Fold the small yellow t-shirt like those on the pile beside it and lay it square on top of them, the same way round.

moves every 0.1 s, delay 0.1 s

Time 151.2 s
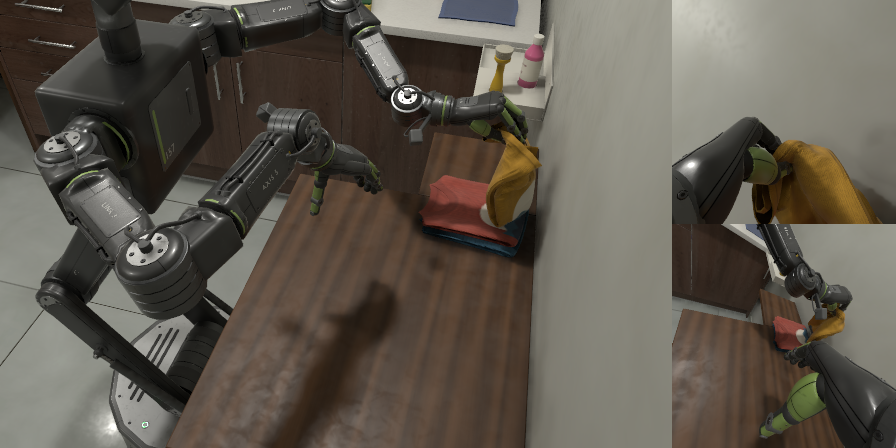C545 R502685450500600500577500564096t515490624i521603625m504604626r487605621l472603603e446645368 L588677484579557479445582515000t512461625i520449626m504447627r488453622l472451609e501649563

hold
hold
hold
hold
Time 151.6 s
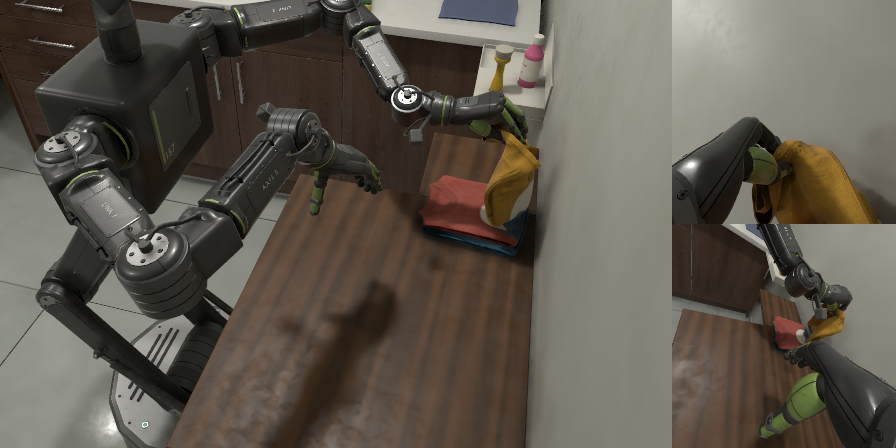C545 R502685450500600500577500564096t515490624i521603625m504604626r487605621l472603603e446645368 L588677484579557479445582515000t512461625i520449626m504447627r488453622l472451609e501649563

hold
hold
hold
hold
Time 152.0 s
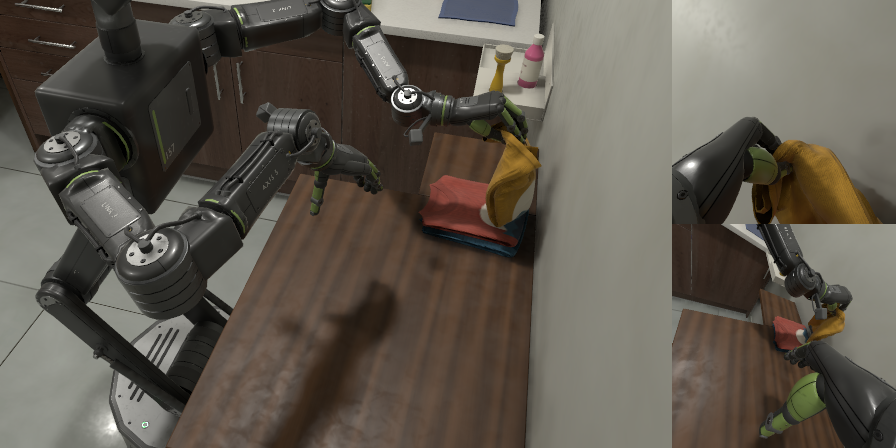C545 R502685450500600500577500564096t515490624i521603625m504604626r487605621l472603603e446645368 L588677484579557479445582515000t512461625i520449626m504447627r488453622l472451609e501649563

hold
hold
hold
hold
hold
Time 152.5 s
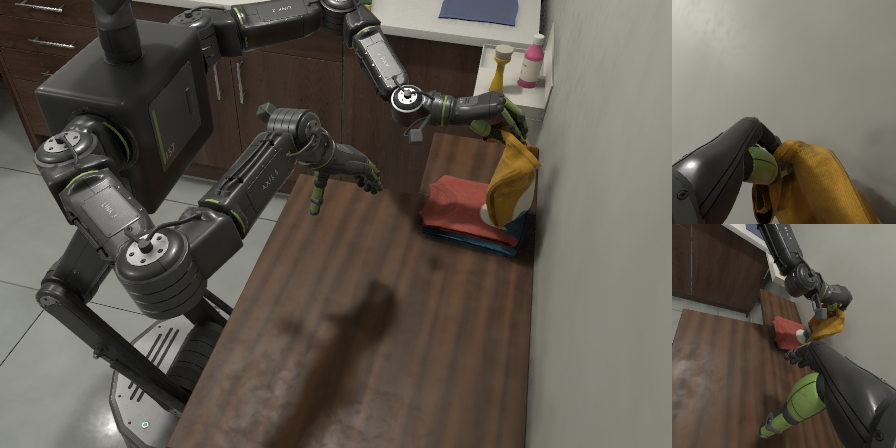C545 R502685450500600500577500564096t515490624i521603625m504604626r487605621l472603603e446645368 L588677484579557479445582515000t512461625i520449626m504447627r488453622l472451609e501649563

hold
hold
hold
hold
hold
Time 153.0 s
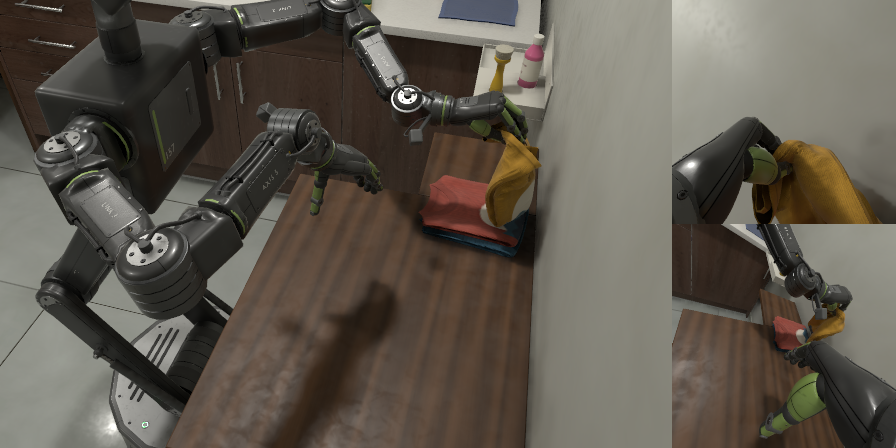C545 R502685450500600500577500564096t515490624i521603625m504604626r487605621l472603603e446645368 L588677484579557479445582515000t512461625i520449626m504447627r488453622l472451609e501649563

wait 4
L503499499500499500500
L507499498500498500500e504500489
L509500496500497500500e504499487
L509499496500497500500e504500487
